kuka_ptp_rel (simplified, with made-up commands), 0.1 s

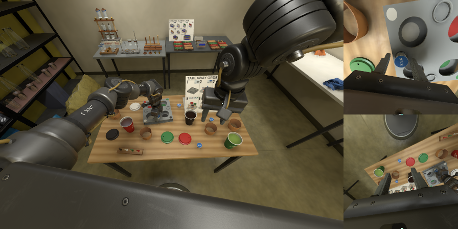R joints 127 16 -101 129 -66 27 -154, 375 -97 445, 0 0 -100, 1 100 0, 55. L joints 75 7 -118 43 -59 10 40, 624 198 65, 0 0 -100, 100 -3 0, 55. Torso joints 889. Base. Camera 124 11 777, 60 9 -80, 15 -99 0

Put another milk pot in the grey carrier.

R: PTP_REL {A1 -1.11, A2 0.11, A3 -0.97, A4 -0.86, A5 -0.30, A6 -1.19, A7 1.58}
L: PTP_REL {A1 1.82, A2 2.61, A3 1.63, A4 5.56, A5 -1.58, A6 -1.92, A7 1.74}
